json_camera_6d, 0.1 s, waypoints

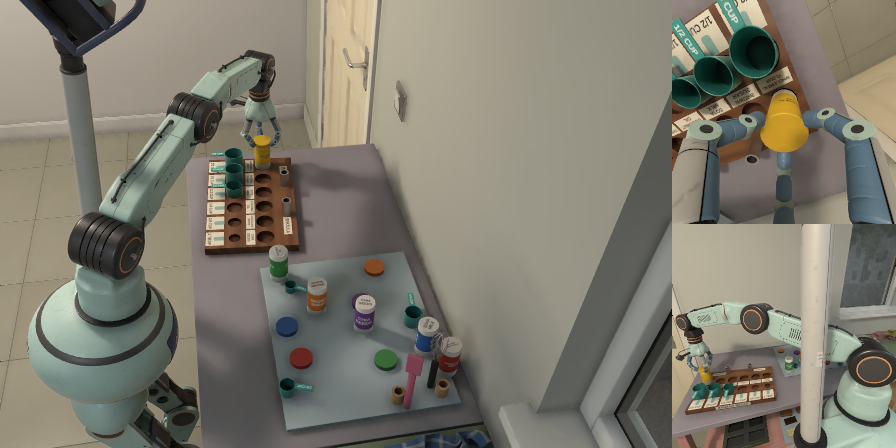R -223 -253 2078, -4 74 67, 75 -42 50, 46, tips 0 -30 145, 27 15 145, -28 16 145. Base. Camera 1344, 4 -74 -67
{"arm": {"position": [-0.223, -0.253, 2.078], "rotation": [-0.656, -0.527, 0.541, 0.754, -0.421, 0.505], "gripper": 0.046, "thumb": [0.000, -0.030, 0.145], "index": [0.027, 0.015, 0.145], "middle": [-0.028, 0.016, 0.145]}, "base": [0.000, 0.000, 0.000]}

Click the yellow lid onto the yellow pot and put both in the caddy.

{"arm": {"position": [-0.224, -0.242, 2.088], "rotation": [-0.656, -0.527, 0.541, 0.754, -0.422, 0.504], "gripper": 0.032, "thumb": [0.000, -0.003, 0.132], "index": [-0.007, -0.004, 0.124], "middle": [0.008, -0.004, 0.124]}, "base": [0.000, 0.000, 0.000]}
